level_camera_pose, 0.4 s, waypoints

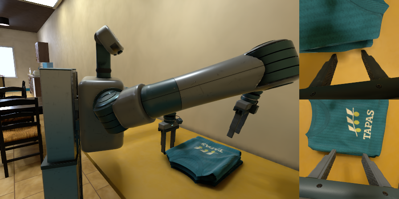R 408 281 724, -16 97 18, 75 0 66, 70. L 122 456 885, 0 100 0, -75 0 -66, 65. Base. Camera 1293, 1 18 98, 100 -3 0
R602570431484597518575500566070 L530614471500600500425500434065 B500500500

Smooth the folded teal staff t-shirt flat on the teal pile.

L531614471500600500425500434065
